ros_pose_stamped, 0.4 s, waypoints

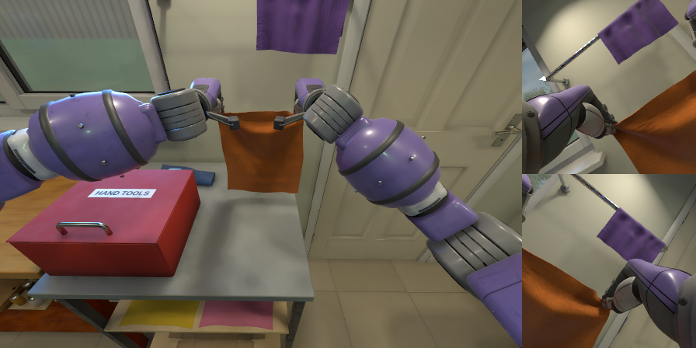R 688 -99 1181, 71 0 -70, 70 0 71, 0, tips 15 41 125, 20 51 126, 4 49 126, -13 46 121. L 688 113 1181, 71 0 -70, -70 0 -71, 0, tips 14 -41 125, 23 -49 125, 4 -49 126, -12 -47 122. Base. Head 0 36. Camera 165 0 1354, 81 0 -59, 0 -100 0
right_pose: {position: {x: 0.6878, y: -0.0989, z: 1.1809}, orientation: {x: 0.654, y: 0.652, z: 0.271, w: 0.273}}
right_gripper: {position: 0.0000}
right_thumb: {thumb_x: 0.0147, thumb_y: 0.0409, thumb_z: 0.1246}
right_index: {index_x: 0.0197, index_y: 0.0506, index_z: 0.1256}
right_middle: {middle_x: 0.0038, middle_y: 0.0494, middle_z: 0.1263}
right_ring: {ring_x: -0.0127, ring_y: 0.0465, ring_z: 0.1211}
left_pose: {position: {x: 0.6885, y: 0.1131, z: 1.1811}, orientation: {x: -0.652, y: 0.654, z: -0.272, w: 0.272}}
left_gripper: {position: 0.0000}
left_thumb: {thumb_x: 0.0145, thumb_y: -0.0411, thumb_z: 0.1248}
left_index: {index_x: 0.0228, index_y: -0.0487, index_z: 0.1252}
left_middle: {middle_x: 0.0039, middle_y: -0.0489, middle_z: 0.1257}
left_ring: {ring_x: -0.0124, ring_y: -0.0469, ring_z: 0.1220}
base: {forward: 0.0000, left: 0.0000, turn_left: 0.000}
head: {pan: 0.001, tilt: 0.627}

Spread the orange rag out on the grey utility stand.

right_pose: {position: {x: 0.6658, y: -0.0989, z: 1.1526}, orientation: {x: 0.653, y: 0.651, z: 0.272, w: 0.274}}
right_thumb: {thumb_x: 0.0172, thumb_y: 0.0615, thumb_z: 0.1165}
right_index: {index_x: 0.0194, index_y: 0.0363, index_z: 0.1199}
right_middle: {middle_x: 0.0047, middle_y: 0.0428, middle_z: 0.1229}
left_pose: {position: {x: 0.6666, y: 0.1132, z: 1.1519}, orientation: {x: -0.651, y: 0.654, z: -0.272, w: 0.273}}
left_gripper: {position: 0.0002}
left_thumb: {thumb_x: 0.0169, thumb_y: -0.0614, thumb_z: 0.1169}
left_index: {index_x: 0.0197, index_y: -0.0366, index_z: 0.1201}
left_middle: {middle_x: 0.0045, middle_y: -0.0430, middle_z: 0.1225}
